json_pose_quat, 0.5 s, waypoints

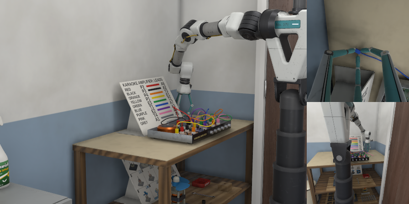R -173 -869 863, -2 -16 -99, 16 97 -16, 22, tips 0 -17 199, 15 9 199, -15 9 200. Base. Camera 1673 1065 1345, -64 -76 -15, -76 64 0
{"arm": {"position": [-0.173, -0.869, 0.863], "rotation": [0.002, -0.080, -0.994, 0.079], "gripper": 0.022, "thumb": [0.000, -0.017, 0.199], "index": [0.015, 0.009, 0.199], "middle": [-0.015, 0.009, 0.200]}, "base": [0.000, 0.000, 0.000]}

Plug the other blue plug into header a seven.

{"arm": {"position": [-0.172, -0.867, 0.865], "gripper": 0.021}}
